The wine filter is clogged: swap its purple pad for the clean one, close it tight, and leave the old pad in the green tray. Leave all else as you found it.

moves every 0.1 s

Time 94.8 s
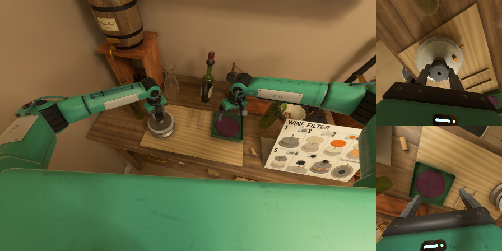C558 R552654358500600500405500469100e626572308 L459668369500600500585500552047e386594314 E503558

L499500499500554500500e502489507
L499500499500554500500
L499500499500555500500
L499500499500555500500
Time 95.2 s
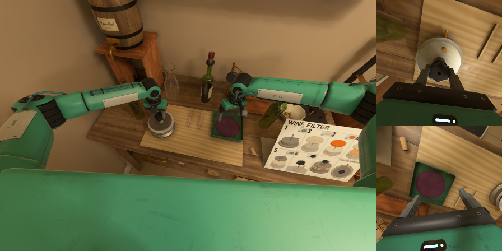C558 R552654358500600500405500469100e626572308 L459668369500600500597500476047e385590316 E503558

L499500499500554500500e502491506
L499500499500554500500
L499499499500555500500
L499499499500555500500e503491505
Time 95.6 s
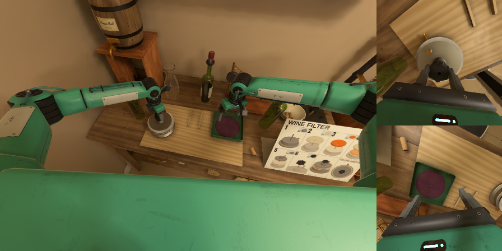C558 R552654358500600500405500469100e626572308 L459668368500600500552500415047e385587318 E503558

L499499499500554500500
L499499499500554500500
L499499500500555500500
L498499500500555500500e503490506
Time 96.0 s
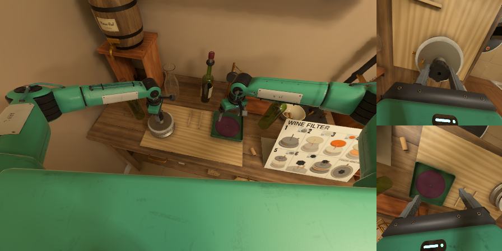C558 R552654358500600500405500469100e626572308 L459668368500600500476500403047e386584319 E503558

L499499500500554500500
L499499500500554500500
L499499500500554500500
L499499500500555500500
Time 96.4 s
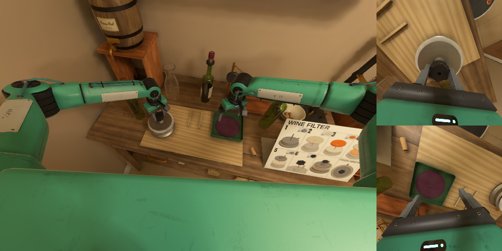C558 R552654358500600500405500469100e626572309 L459668368500600500415500448047e386580321 E503558

L499499501500555500500e504492505
L499499501501554500500
L499499501501554500500
L499499501500551500500
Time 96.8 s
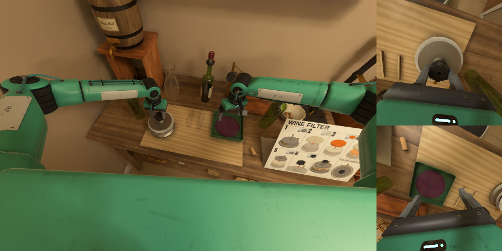C558 R552654358500600500405500469100e626572309 L459668368500600500403500523047e387577322 E503558

L499499501501533500500
L500499501501513500500
hold
hold
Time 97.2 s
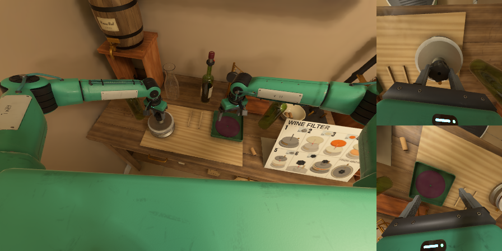C558 R552654358500600500405500469100e627572309 L459668368500600500409500542047e387577322 E503558

L500499501500500500519
hold
hold
L500499499501499500500
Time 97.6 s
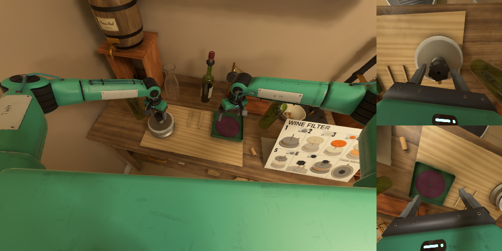C558 R552654358500600500405500469100e627572308 L459668368500600499409500542066e387577322 E503558

L500498498501496500500e502497502
L500499498500477500500
L500499499500455500500
L500500499500444500500
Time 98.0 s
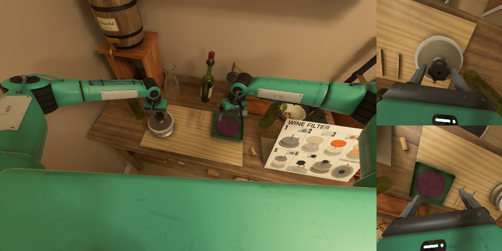C558 R552654358500600500405500469100e627572308 L459668369500600500400500501066e387577322 E503558

L500499499500442500500e501508498
L500499498500442500500
L499499498500442500500
L500500498500442500500e501508498
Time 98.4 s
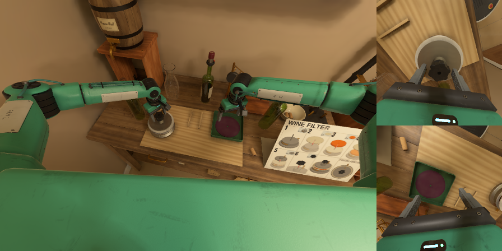C558 R552654358500600500405500469100e627572308 L459669368500600500432500426066e386581320 E503558

L500499499500442500500
L500499499500443500500
L499499499500443500500e501508498
L500499499500442500500
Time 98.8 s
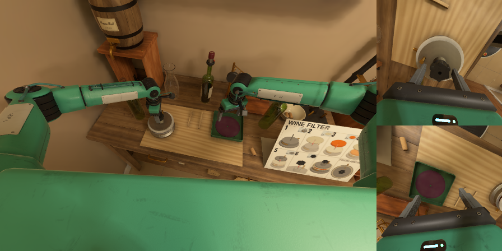C558 R552654358500600500405500469100e627572308 L459668369500600500509500400066e386584319 E503558

L500499498500442500500
L500500498500442500500e502508498
L500499499500442500500
L500499499500442500500
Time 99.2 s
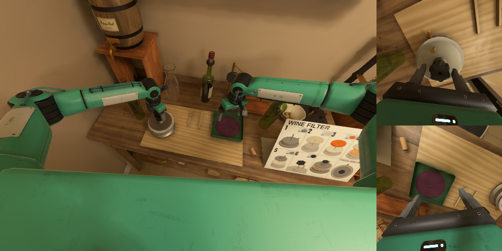C558 R552654358500600500405500469100e627572308 L459668368500600500580500440066e385587318 E503558

L500499498500442500500
L500500498500443500500e503509498
L500500498500443500500
L500499499500442500500
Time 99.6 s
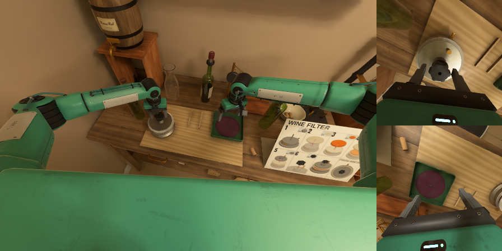C558 R552654358500600500405500469100e627572308 L459668368500600500598500519066e385591316 E503558

L500499499500446500500
L500499499500465500500
hold
hold
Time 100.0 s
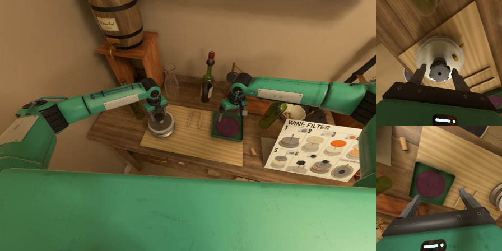C558 R552654358500600500405500469100e627572308 L459668368500600500582500557066e386595314 E503558

L500499499500500500460
L500499499500500500460
L500499499500500500460
L499499498500500500490
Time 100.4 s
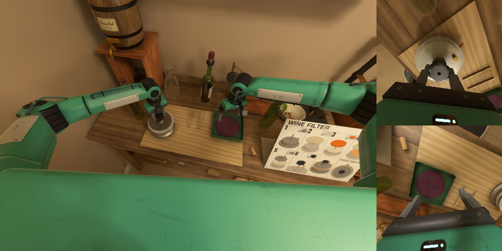C558 R552654358500600500405500469100e626572308 L459668368500600500582500557047e386595314 E503558

L499499498500504500490e501496503
L499499498500523500490e502493505
L499499498500545500500
L499499498500556500500
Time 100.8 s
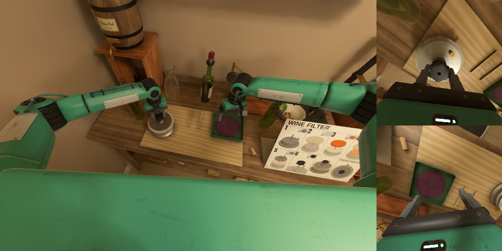C558 R552654358500600500405500469100e626572308 L459669368500600500598500519047e386592315 E503558

L499499498500558500500e502490506
L499499498500559500500
L499499498500559500500
L499499499500559500500e502490506
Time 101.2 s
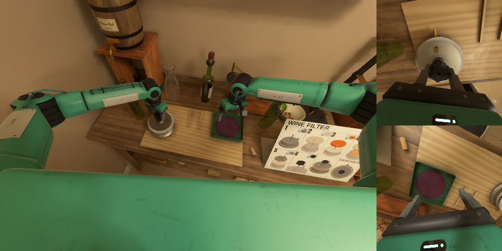C558 R552654358500600500405500469100e626572308 L459669368500600500580500440047e386589317 E503558

L499499499500559500500
L499499499500558500500
L499499499500558500500e502491505
L499499499500559500500
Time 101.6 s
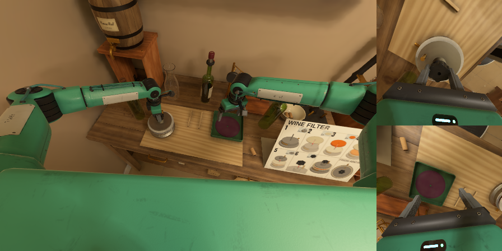C558 R552654358500600500405500469100e626572308 L459669368500600500509500400047e386585319 E503558

L499498499500559500500
L499498499500558500500e503491505
L499498499500558500500
L499498499500558500500
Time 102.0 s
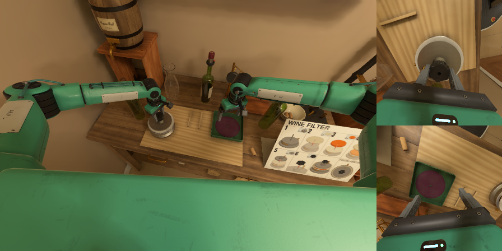C558 R552654358500600500405500469100e626572308 L459669368500600500432500427047e386581320 E503558

L499498499500558500500
L499498499500559500500e503490505
L499498500500558500500
L499498500500558500500
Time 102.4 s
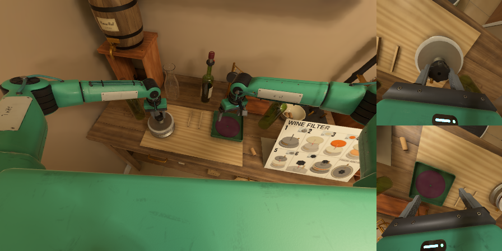C558 R552654358500600500405500469100e626572308 L459669368500600500400500501047e387578322 E503558

L500498500500554500500
L500498500500535500500
L500498500500514500500
hold
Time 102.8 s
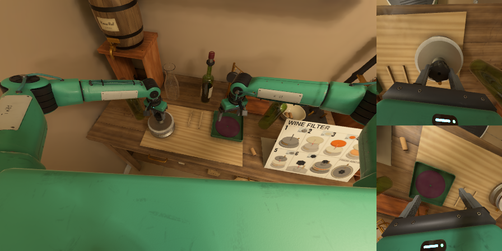C558 R552654358500600500405500469100e627572308 L459669368500600500409500542047e387577322 E503558

hold
L500498500500500500519
hold
hold
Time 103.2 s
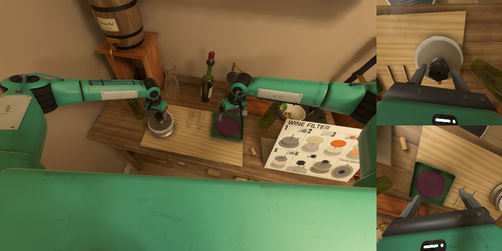C558 R552654358500600500405500469100e627572308 L459669368500600500409500542066e387577322 E503558

hold
L500499498500496500500
L500499498500477500500e502501501
L500499498500455500500
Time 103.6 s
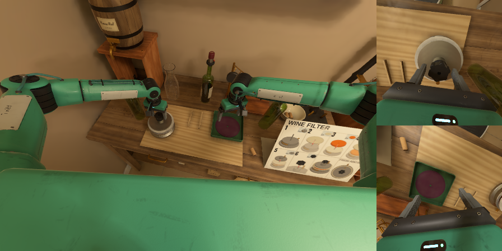C558 R552654358500600500405500469100e627572308 L459669368500600500402500522066e387577322 E503558

L500499499500444500500
L499500499500442500500e502508499
L499500499500442500500
L500499499500442500500
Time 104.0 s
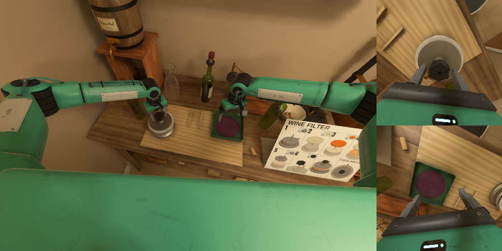C558 R552654358500600500405500469100e627572308 L459669368500600500419500442066e386579321 E503558

L500499498500442500500e501508498
L500499499500442500500
L500499499500443500500
L500499498500443500500e502509498
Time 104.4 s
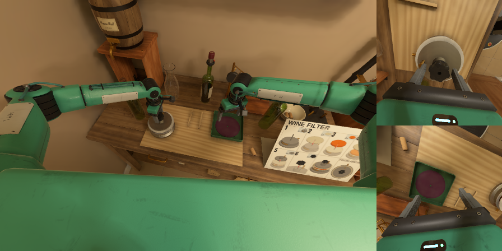C558 R552654358500600500405500469100e627572308 L459669368500600500488500401066e386583319 E503558

L499499498500442500500
L500500498500442500500
L500500499500442500500e502509498
L500499499500442500500
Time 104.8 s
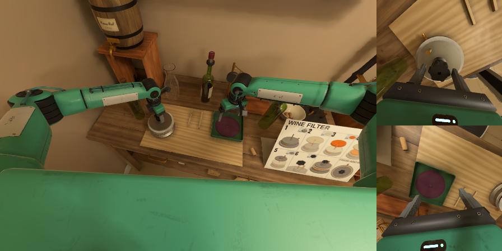C558 R552654358500600500405500469100e627572308 L459669368500600500566500425066e386587318 E503558

L500499499500442500500
L500499498500442500500e502509497
L500499499500443500500
L500499499500443500500
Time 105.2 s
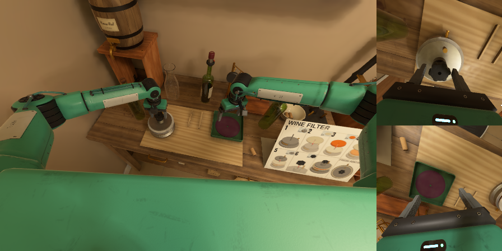C558 R552654358500600500405500469100e627572308 L459669368500600500600500498066e386590316 E503558

L500500498500442500500e502510497
L500499499500446500500
L500499499500465500500
hold
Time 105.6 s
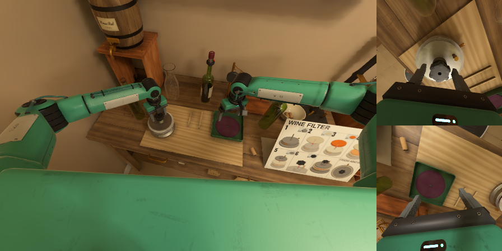C558 R552654358500600500405500469100e627572308 L459668368500600500582500557066e386594315 E503558

hold
L500499499501500500460
L500499499500500500460
L499499499500500500460
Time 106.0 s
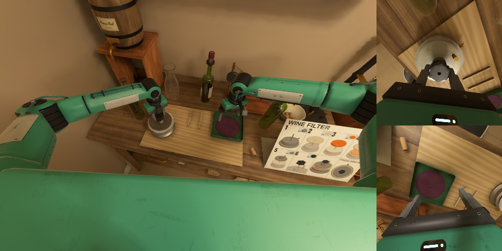C558 R552654358500600500405500469100e627572308 L459668368500600500582500557048e386594314 E503558

L499499498500500500460
L499499499500504500490
L499499499500524500490
L499499499500545500490
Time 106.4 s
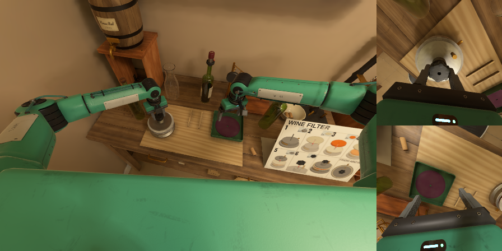C558 R552654358500600500405500469100e627572308 L459668368500600500593500538047e386593315 E503558

L499499499500556500500e501489506
L499499499500557500500
L499499499500558500500
L499499499500558500500e502490506
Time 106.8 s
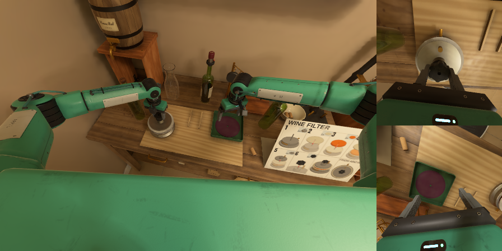C558 R552654358500600500405500469100e626572308 L459669368500600500590500457047e385590317 E503558

L499499499500558500500
L499498499500558500500
L499498499500558500500e502490505
L499498499500558500500
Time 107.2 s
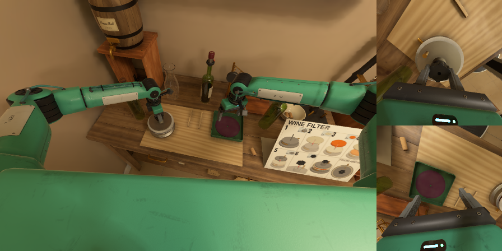C558 R552654358500600500405500469100e626572308 L459669368500600500529500404047e386586318 E503558

L499498499500558500500
L499498499500558500500e503492505
L500498499500558500500
L500498499500558500500
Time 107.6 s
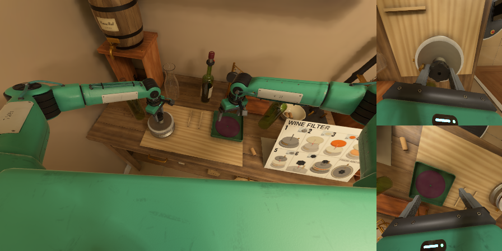C558 R552654358500600500405500469100e627572308 L459669368500600500448500415047e386582320 E503558

L500498499500558500500e504492505
L500498499500558500500
L500498499500558500500
L499498499500558500500e504492505
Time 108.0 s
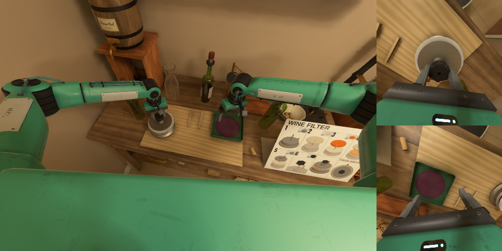C558 R552654358500600500405500469100e627572308 L459669368500600500402500481047e387579321 E503558

L499498499500558500500
L500498499500554500500
L500498499500534500500
L500498499500513500500
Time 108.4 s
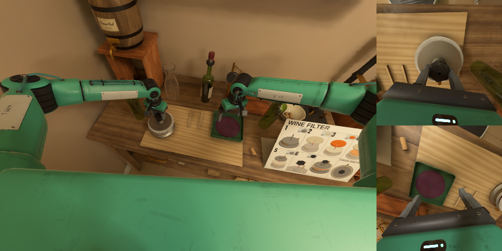C558 R552654358500600500405500469100e627572308 L459669368500600500409500541047e387577322 E503558

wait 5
L499497500
hold
hold
L499497500500500500519
hold
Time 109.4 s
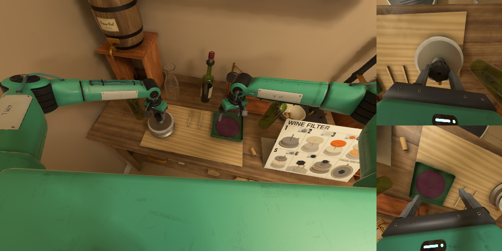C558 R552654358500600500405500469100e627572308 L459669368500600500409500542054e387577322 E503558

hold
hold
L500499498500488500500
L500499498500466500500e501503500
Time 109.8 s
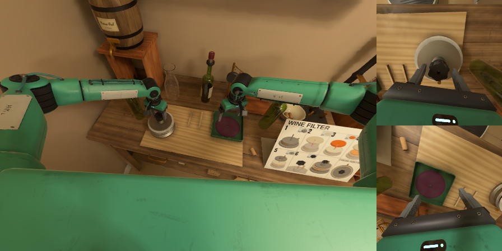C558 R552654358500600500405500469100e627572308 L459669368500600500407500536066e387577322 E503558

L500500498500449500500
L500500499500443500500
L500499498500442500500e502508499
L500499499500442500500
